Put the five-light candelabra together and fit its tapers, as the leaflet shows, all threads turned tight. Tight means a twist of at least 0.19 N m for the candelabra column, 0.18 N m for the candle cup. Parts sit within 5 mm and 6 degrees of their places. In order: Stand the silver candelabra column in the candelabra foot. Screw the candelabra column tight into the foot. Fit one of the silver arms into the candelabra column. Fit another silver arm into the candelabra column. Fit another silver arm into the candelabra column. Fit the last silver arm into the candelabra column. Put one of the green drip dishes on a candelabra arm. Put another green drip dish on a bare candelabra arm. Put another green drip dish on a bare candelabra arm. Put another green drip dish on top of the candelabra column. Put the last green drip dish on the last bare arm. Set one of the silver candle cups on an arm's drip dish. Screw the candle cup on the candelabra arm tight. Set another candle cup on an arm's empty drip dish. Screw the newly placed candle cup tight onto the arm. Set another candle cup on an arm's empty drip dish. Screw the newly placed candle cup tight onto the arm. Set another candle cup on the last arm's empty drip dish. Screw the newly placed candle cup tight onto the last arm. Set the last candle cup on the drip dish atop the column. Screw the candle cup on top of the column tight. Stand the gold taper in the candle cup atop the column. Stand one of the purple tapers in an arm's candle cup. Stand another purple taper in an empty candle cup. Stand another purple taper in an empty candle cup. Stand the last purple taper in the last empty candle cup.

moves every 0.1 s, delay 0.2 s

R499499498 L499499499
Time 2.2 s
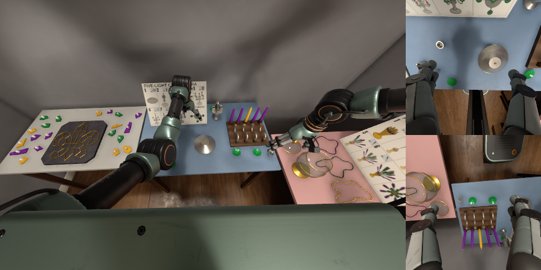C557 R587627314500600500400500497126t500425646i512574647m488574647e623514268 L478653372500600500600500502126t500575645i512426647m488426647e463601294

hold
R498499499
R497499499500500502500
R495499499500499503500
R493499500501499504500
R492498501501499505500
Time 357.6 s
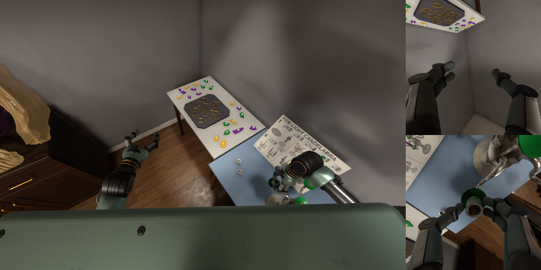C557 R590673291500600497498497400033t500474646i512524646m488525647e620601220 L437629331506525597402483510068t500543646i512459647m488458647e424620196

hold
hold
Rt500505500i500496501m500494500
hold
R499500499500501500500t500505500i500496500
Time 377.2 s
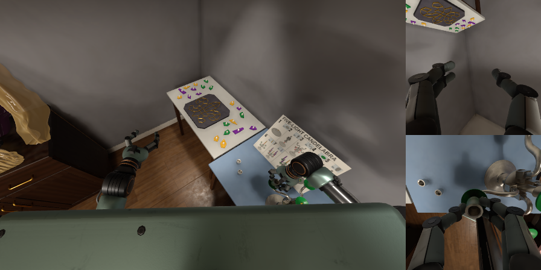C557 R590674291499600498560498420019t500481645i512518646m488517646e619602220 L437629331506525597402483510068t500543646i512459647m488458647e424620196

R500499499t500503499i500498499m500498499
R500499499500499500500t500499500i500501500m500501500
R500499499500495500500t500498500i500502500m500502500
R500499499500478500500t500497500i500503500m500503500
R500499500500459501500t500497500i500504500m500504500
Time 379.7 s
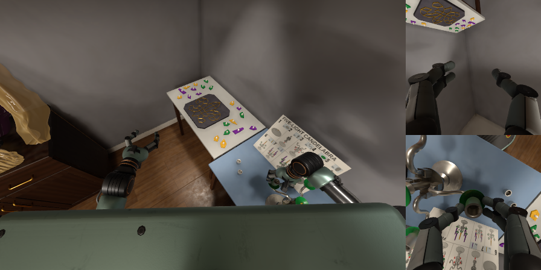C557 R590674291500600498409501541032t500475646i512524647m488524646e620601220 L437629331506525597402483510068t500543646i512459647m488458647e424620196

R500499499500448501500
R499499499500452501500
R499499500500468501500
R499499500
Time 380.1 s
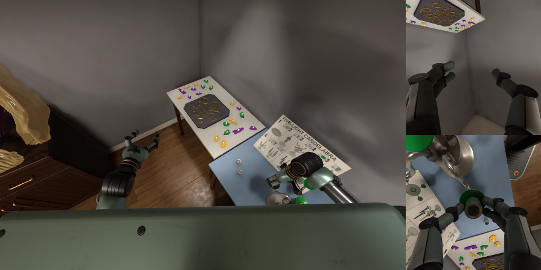C557 R590674291500600498406499467032t500475646i512524647m488524646e619602220 L437629331506525597402483510068t500543646i512459647m488458647e424620196

R500499500500498500500
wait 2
R499500499t500504500i500495500m500497501
R499500499501501500500t500505500m500491501
Rt500505500i500494500m500496500
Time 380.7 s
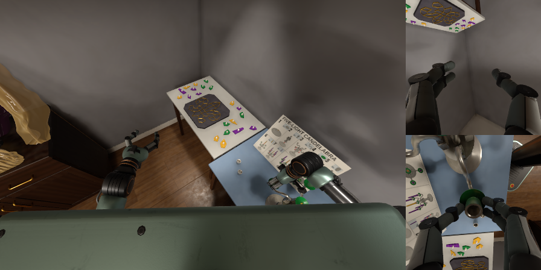C557 R590674291500600497414498450032t500475646i512524647m488524646e619601220 L437629331506525597402483510068t500543646i512459647m488458647e424620196

R499499499500502500500t500502500i500494500m500494500
R499499499499507500500t500504499i500497499m500496499
R499499500500514500500t500514495i500491496m500490496
R499499500500530499500t500522491i500485494m500485494
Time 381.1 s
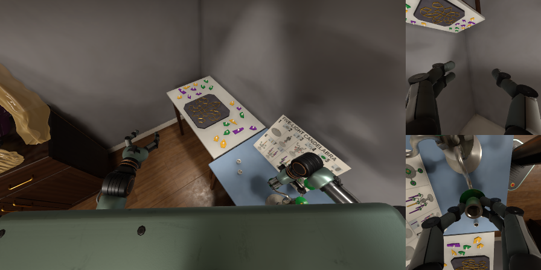C557 R590674291499600498412499452023t500478646i512518647m488518647e619601220 L437629331506525597402483510068t500543646i512459647m488458647e424620196

R499499499500544499500t500521491i500485494
R499499499500551499500t500518493i500486495m500487496
R499499500500553499500t500514495i500489496m500490497
R499499500500554498500
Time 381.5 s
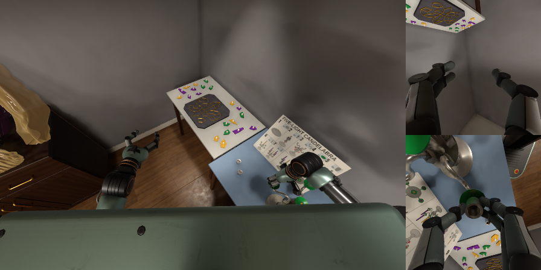C557 R590674290500600498401499489019t500481645i512518646m488516646e619602219 L437629331506525597402483510068t500543646i512459647m488458647e424620196

R499499500500551498500m500491497
R499499500500541499500t500514495
R499498500500531500500
R499498500500525500500t500515494m500490496
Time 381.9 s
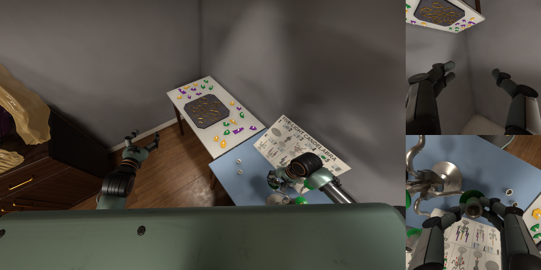C557 R590675291500600498425502566019t500480645i512518646m488516646e619602219 L437629331506525597402483510068t500543646i512459647m488458647e424620196

R499499500500522499500t500514495i500490497m500491497
R498499500500522499500t500513495m500492497
R499499500500523500500
R499499500500523500500t500514494m500491497
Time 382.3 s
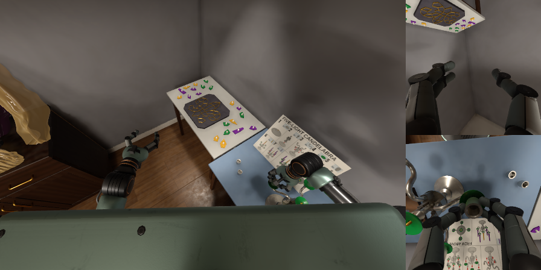C557 R590675291500600498450502587019t500480645i512518646m488516646e619602219 L437629331506525597402483510068t500543646i512459647m488458647e424620196

R499499500500523499500t500516494i500489496m500490497
R498498500500523499500t500514495i500491497m500492498
R499498500500523500500i500490496m500491497
R499499500500522500500t500516494i500488496m500490497
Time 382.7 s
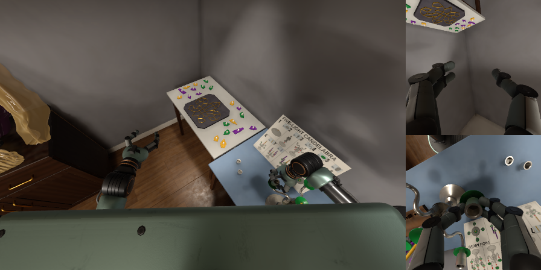C557 R590675291500600498482502598019t500480645i512518646m488515646e619602219 L437629331506525597402483510068t500543646i512459647m488458647e424620196

R499499500500522499500t500518493m500489496
R498499500499523499500t500513495i500491497m500492497
R498498500500522500500t500515494i500490496m500491497
R499498500500517500500t500516493i500488496m500490496
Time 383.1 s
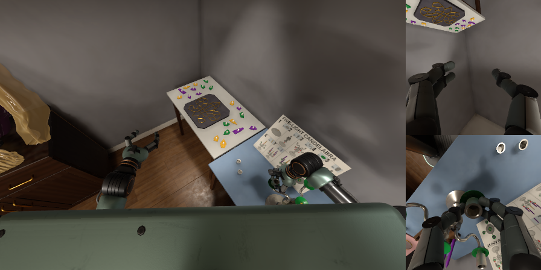C557 R590675291500600498514502599019t500480645i512517646m488516646e619602219 L437629331506525597402483510068t500543646i512459647m488458647e424620196

R499499500500511500500t500518492i500487495m500488496
R499499500500497500500
hold
hold
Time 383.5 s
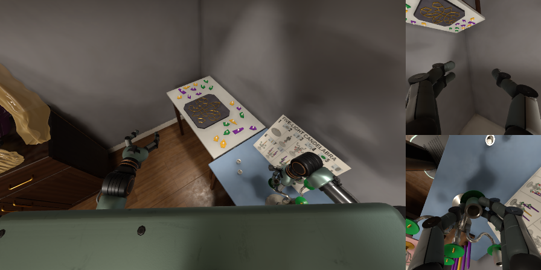C557 R590675291500600498538502592019t500480645i512517646m488516646e619602220 L437629331506525597402483510068t500543646i512459647m488458647e424620196

hold
hold
R499499500500507500500t500514495i500490497m500491497
R499499500500513500500t500513495m500492497
R499499499500515500500t500514495
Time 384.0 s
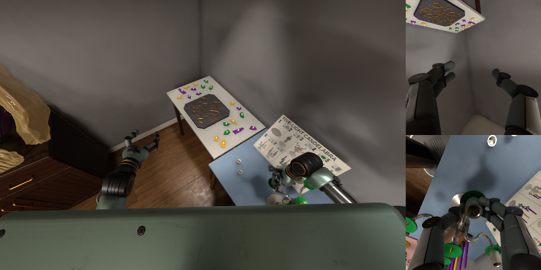C557 R590675291500600498534502594019t500480645i512518646m488516646e619602220 L437629331506525597402483510068t500543646i512459647m488458647e424620196

R498499499500515499500t500516494i500488496m500490497
R498499499500516499500t500518493i500487495m500488496
R499499500500516500500i500486495
R499499500500516500500
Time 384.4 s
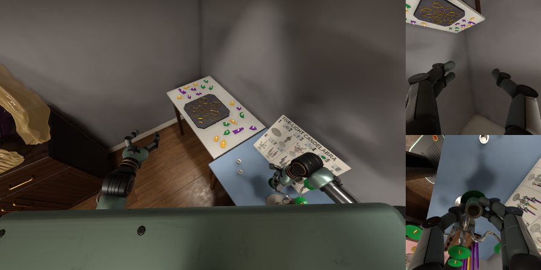C557 R590675291500600498551502586019t500480645i512518647m488516646e619602219 L437629331506525597402483510068t500543646i512459647m488458647e424620196

R499499500499515500500
R498499500499510500500
hold
hold
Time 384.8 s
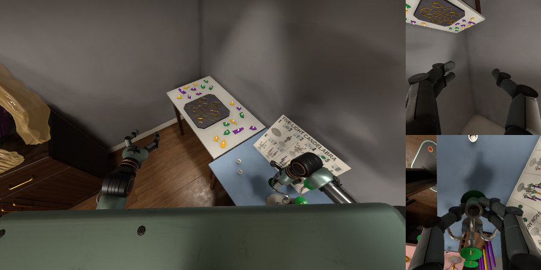C557 R590675291500600498570502572019t500481645i512518647m488516646e618602220 L437629331506525597402483510068t500543646i512459647m488458647e424620196

Rt500513495i500490497m500491497
Rt500505498i500496499m500497499
Rt500499500i500501500m500501500
Rt500498500i500502500m500502500
Rt500497500i500503500m500503500
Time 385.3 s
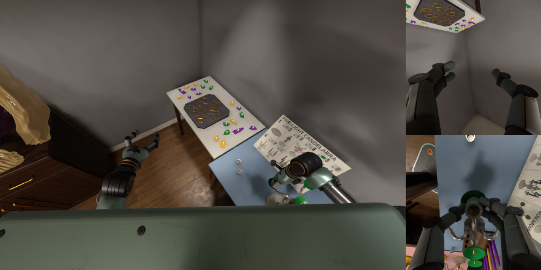C557 R590675291500600497571502571020t500480645i512518647m488517646e618602220 L437629331506525597402483510068t500543646i512459647m488458647e424620196

R500499499t500496500i500504500m500504500
Rt500491500i500509500m500511500
Rt500494500m500509500
Ri500505500m500506500
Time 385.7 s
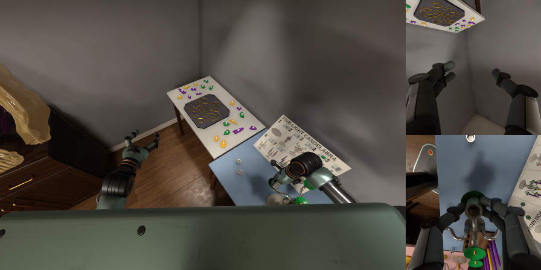C557 R590674291500600497571502570027t500476646i512521647m488520647e619602220 L437629331506525597402483510068t500543646i512459647m488458647e424620196

hold
hold
hold
R499492500
R499485500
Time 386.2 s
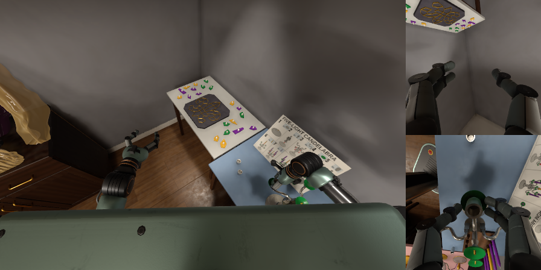C557 R590674291500600497571502570041t500470646i512528647m488528647e619602220 L437629331506525597402483510068t500543646i512459647m488458647e424620196

R500481500500499500500
R499480501501496500500
R494482512501487501500
R488487524501479501500
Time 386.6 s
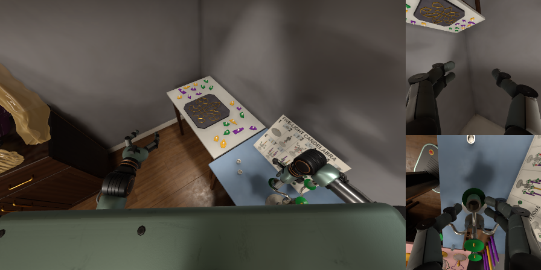C557 R590669291500600497570502571041t500470646i512528647m488528647e624596222 L437629331506525597402483510068t500543646i512459647m488458647e424620196

R485495533501479501500
R484503538501482501500
R485518540501481501500
R485532541501477500500
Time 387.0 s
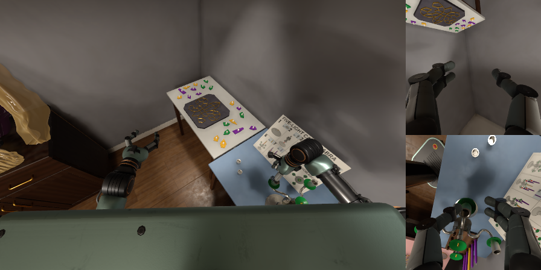C557 R586665302499600499549501587041t500470646i512528647m488528647e617607227 L437629331506525597402483510068t500543646i512459647m488458647e424620196

R482542540501471499500
R479545537502467499500
R476546534502463499500
R473545532502460498500
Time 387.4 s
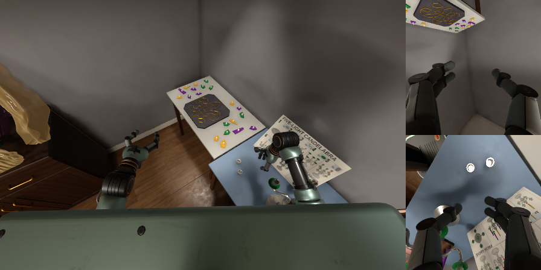C557 R579679318498600499515501599041t500470646i512528647m488528647e590626238 L437629331506525597402483510068t500543646i512459647m488458647e424620195

R470545530501457499500
R472542525501457499500
R479535518502463499500
R489526510502473499500
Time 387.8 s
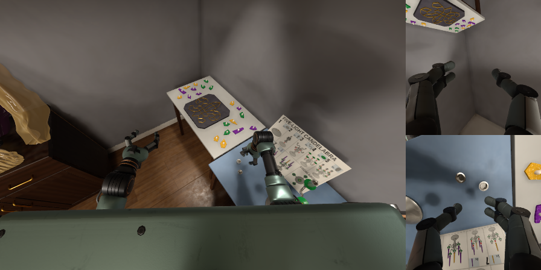C557 R567698332499600499458501591041t500470646i512528647m488528647e570630252 L437629331506525597402483510068t500543646i512459647m488458647e424620195

R495517504501482500500
R498510501501490500500
R500504500501495500500
R500502500
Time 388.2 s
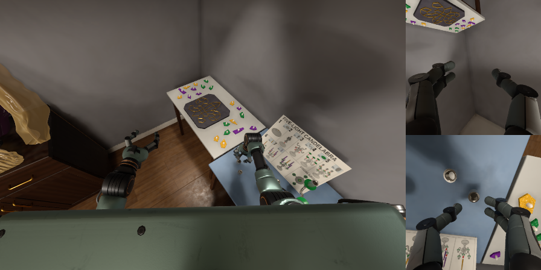C557 R562708336499600500428500570041t500470646i512528647m488528647e563629259 L437629330506525597402483510068t500543646i512459647m488458647e424619195

R500500500500499500500
hold
hold
hold
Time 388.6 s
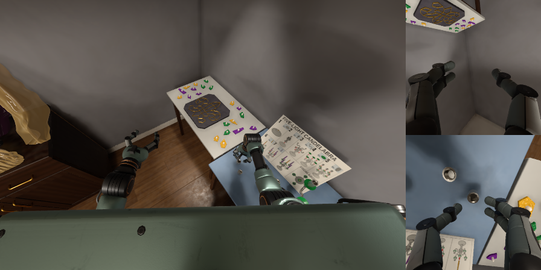C557 R562709337500600500426500567041t500470646i512528647m488528647e562629260 L437629331506525597402483510068t500543646i512459647m488458647e424620195

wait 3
R501499499
hold
R501499498
hold
hold
R500510499
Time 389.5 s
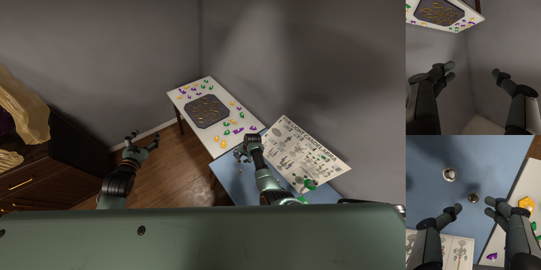C557 R562709336500600500426500567041t500470646i512528647m488528647e563629260 L437629331506525597402483510068t500543646i512459647m488458647e424620195

R500521499
R500523500
R500520500
R500516499
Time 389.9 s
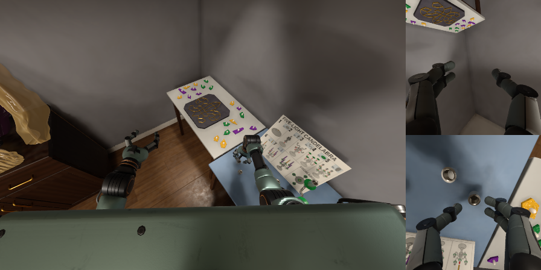C557 R562713336500600500426500567041t500470646i512528647m488528647e562629262 L437629331506525597402483510068t500543646i512459647m488458647e424620195

R500513498
R500510499501500499500
R500508499
R500505499
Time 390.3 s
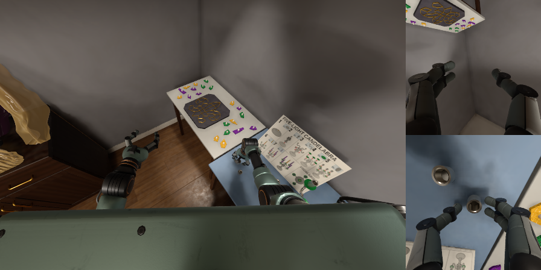C557 R562721336500600500426500567041t500470646i512528647m488528647e562628265 L437629331506525597402483510068t500543646i512459647m488458647e424619195

R500503499
hold
hold
hold
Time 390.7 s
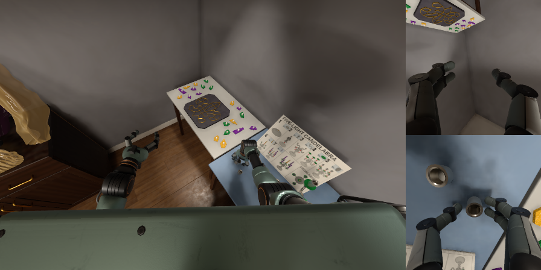C557 R562724336500600500426500567041t500470646i512528647m488528647e562627266 L437629331506525597402483510068t500543646i512459647m488458647e424619195

R500499499t500509500i500491500m500491500
R500499500t500512500i500487500m500488500
Rt500509500i500492500m500491500
Rt500507498i500494498m500494498
Rt500513494i500491496m500490496
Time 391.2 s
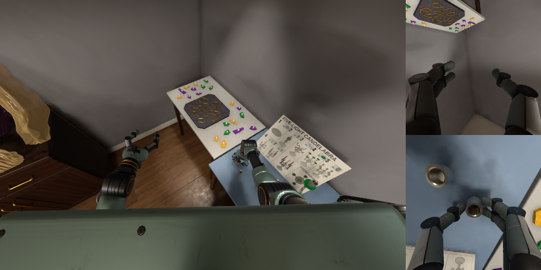C557 R562724337500600500426500567024t500479646i512520647m488520647e562627267 L437629331506525597402483510068t500543646i512459647m488458647e424619195

Rt500517492i500488495m500487495
Rt500517492i500487495m500486495
Rt500518492i500486494m500484494
Rt500519492i500484494m500483494
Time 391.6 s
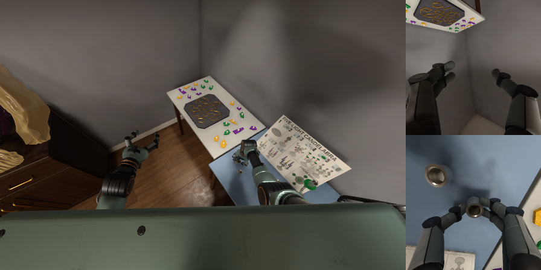C557 R562724336500600500426500567019t500482644i512518646m488519646e562627267 L437629331506525597402483510068t500543646i512459647m488458647e424620195

Rt500520491
hold
hold
R500491499
R500483499500498500500
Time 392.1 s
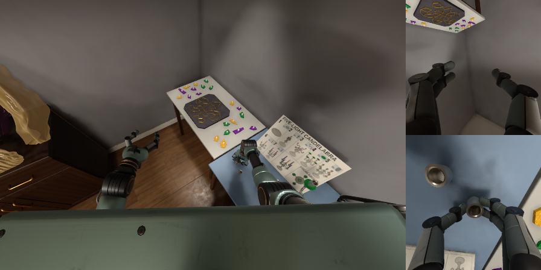C557 R562724337500600500426500567019t500482644i512517646m488519646e562627267 L437629331506525597402483510068t500543646i512459647m488458647e424619195

R501476495500486500500
R501471491500472500500
R502464485500462500500
R503459479500456500500
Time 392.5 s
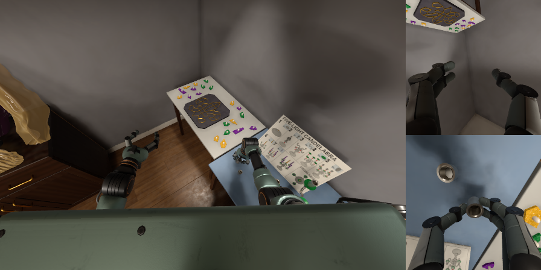C557 R562717335500600500418500557019t500482644i512517646m488519646e562628262 L437629330506525597402483510068t500543646i512459647m488458647e424619195

R504457473500453500500
R504455469500450500500
R504453465500448500500
R503453462500448500500
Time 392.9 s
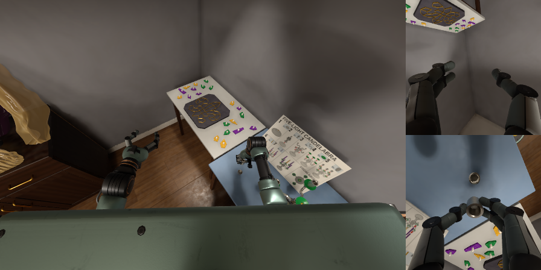C557 R563700327500600501400500496019t500482644i512517646m488519646e564631249 L437629331506525597402483510068t500543646i512459647m488458647e424619195

R501452459501450500500
R499450457502450500500
R497450456503449500500
R497453458503449500500
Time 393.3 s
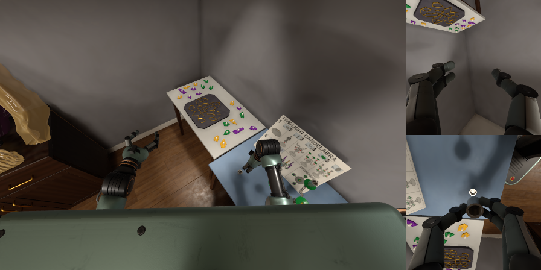C557 R564680311499600503429501430019t500482644i512517646m488519646e569631233 L437629331506525597402483510068t500543646i512459647m488458647e424620195

R497464468502455499500
R498476479502462499500
R499488490501478500500
hold
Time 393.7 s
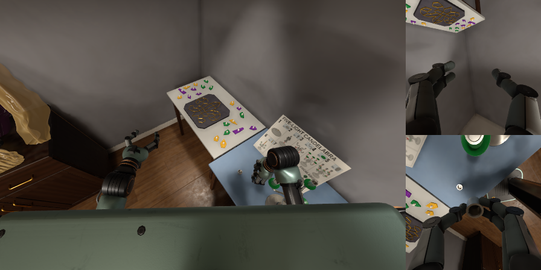C557 R563662296497600506490506401019t500482644i512517646m488519646e577628219 L437629331506525597402483510068t500543646i512459647m488458647e424620196

Rt500519492m500483493
hold
hold
hold
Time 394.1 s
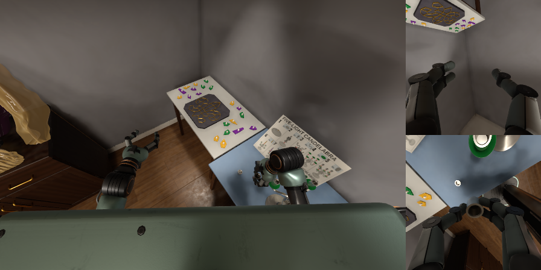C557 R563660294496600506502506400019t500482644i512517646m488518646e580626217 L437629331506525597402483510068t500543646i512459647m488458647e424620195

B500500497
B499501487
B497503472
B495504457
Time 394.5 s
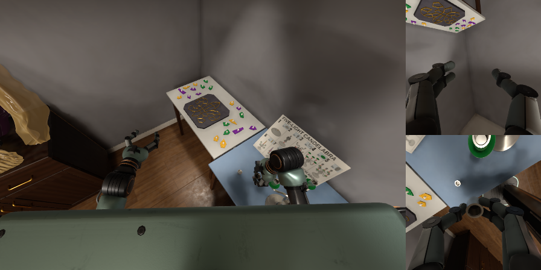C557 R563660294496600506502506400019t500482644i512517646m488518646e580626217 L437629331506525597402483510068t500543646i512459647m488458647e424620196

R499499498 B494505446
B494506436
B493507427
B493507425
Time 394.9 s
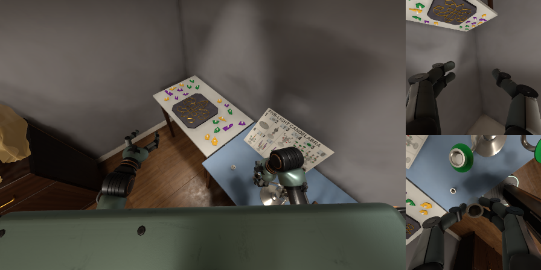C557 R563661294496600506502506400019t500482644i512517646m488518646e580626219 L437629331506525597402483510068t500543646i512459647m488458647e425620194

B493508424
B493508426
B494507432
B494505441
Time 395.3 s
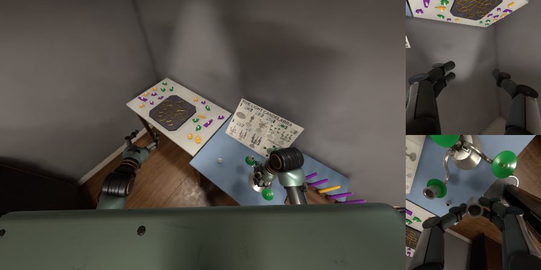C557 R563661294496600506502506400019t500482644i512517646m488518646e580626220 L437629331506525597402483510068t500543646i512459647m488458647e425620194

B496504453
B497503468
B498502482
hold
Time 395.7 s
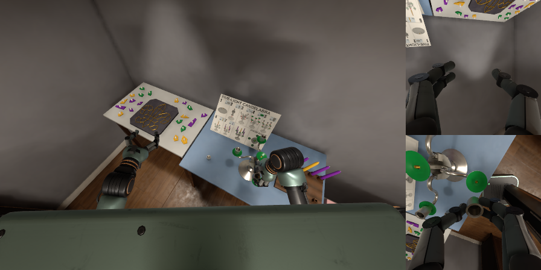C557 R563660295496600506502506400019t500482644i512517646m488518646e580626219 L437629331506525597402483510068t500543646i512459647m488458647e425620195

hold
hold
hold
R499506501500502500500
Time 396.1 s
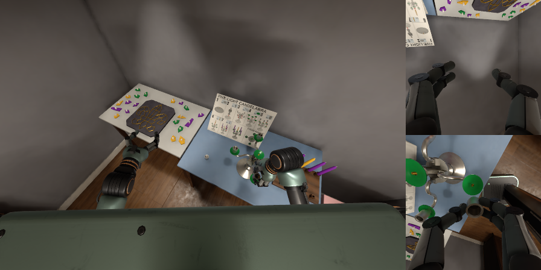C557 R563660294496600506502506400019t500482644i512517646m488518646e580626217 L437629331506525597402483510068t500543646i512459647m488458647e424620196

R498513502500504500500
R498512502
R499506501500502500500
R500503500
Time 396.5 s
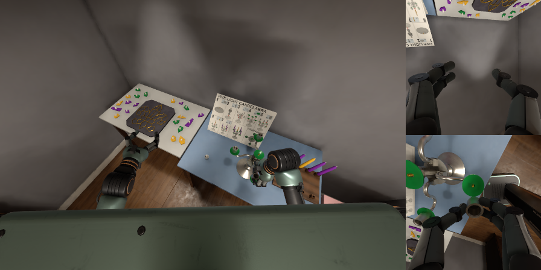C557 R562664295496600506499506400019t500482644i512517646m488518646e577627216 L437629331506525597402483510068t500543646i512459647m488458647e424620196

R500501500
R500500500
hold
hold
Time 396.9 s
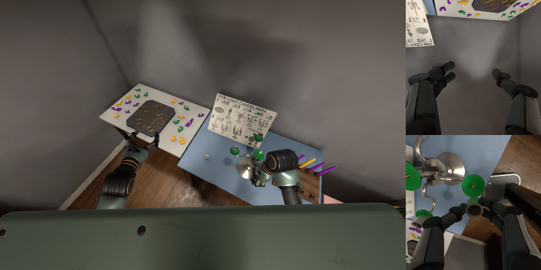C557 R562666295496600506497506400019t500482644i512517646m488518646e576627216 L437629331506525597402483510068t500543646i512459647m488458647e424620196

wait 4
R510504499
R520508499
R519510499
R510510500500500501500
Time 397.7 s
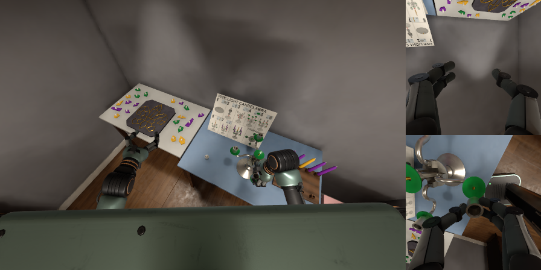C557 R565667295497600506498506400019t500482644i512517646m488518646e579627216 L437629331506525597402483510068t500543646i512459647m488458647e425620196

R503507500
R500504500
hold
hold
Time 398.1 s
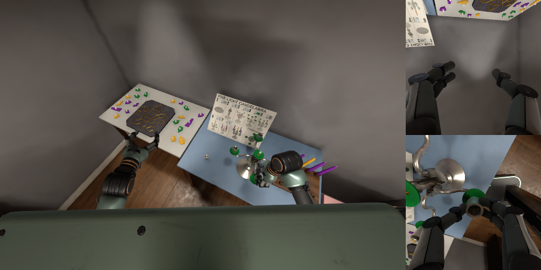C557 R568671296496600506497506400019t500482644i512517646m488518646e588623216 L437629331506525597402483510068t500543646i512459647m488458647e424620196

hold
R501500499
hold
hold
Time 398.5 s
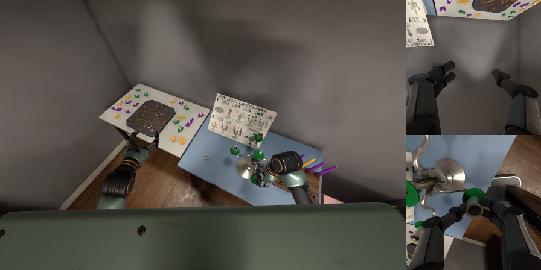C557 R569671296496600506497506400019t500482644i512517646m488518646e589623216 L437629331506525597402483510068t500543646i512459647m488458647e424620196

hold
hold
R499499500
hold
hold
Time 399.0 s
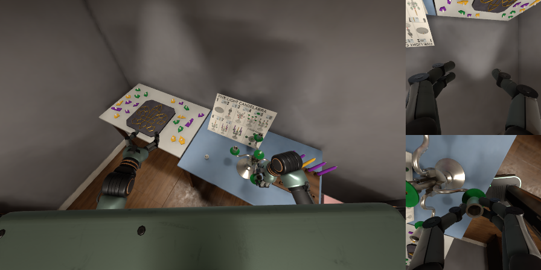C557 R569671296496600506497506400019t500482644i512517646m488518646e589623216 L437629331506525597402483510068t500543646i512459647m488458647e424620196

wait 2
R500500500
R500501500
R500502500
R500503499
